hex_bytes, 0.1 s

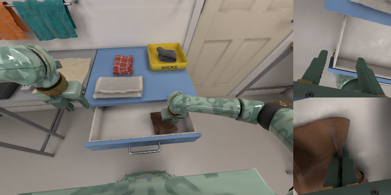R 126 584 251, -2 100 6, 99 1 13, 4. L -258 367 217, 0 100 8, 100 -1 9, 50. Base. Head -5 55. Camera 1282, 0 82 57, 100 0 0

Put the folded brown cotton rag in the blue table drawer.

7FD8077FC805805809D4D8008008008008008008B9800800800800800
